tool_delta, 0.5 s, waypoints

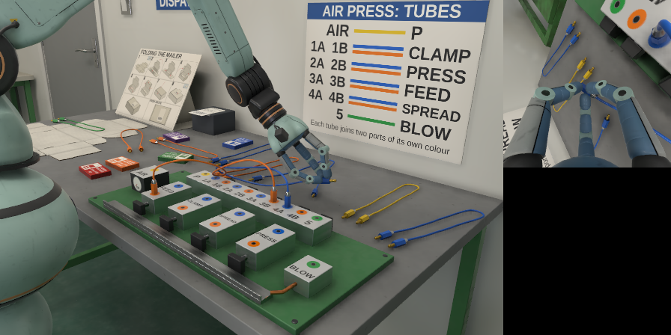R 146 333 872, 61 72 -31, -56 68 47, 9, tips 0 -17 147, 10 0 144, -10 2 144. Base. Camera 406, 0 34 94, 100 0 0

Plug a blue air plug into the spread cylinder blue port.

R499463456478485532491t500500500i486499493m513498493 B500500500
